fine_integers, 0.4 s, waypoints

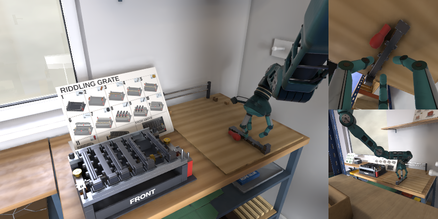R 478 -158 57, 0 0 -100, 32 -95 0, 52, tips 0 -34 152, 30 17 152, -29 17 152. Base. Camera -205 324 562, 87 -15 -46, -18 -98 -1
47774,-15849,5687,-30981,-5016,10,5174,0,-3406,15230,2999,1732,15211,-2929,1691,15215,0,0,0

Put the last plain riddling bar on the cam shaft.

48393,-15636,5766,-30974,-5004,-79,5201,0,-3403,15235,2967,1728,15202,-3005,1750,15202,-1,0,1
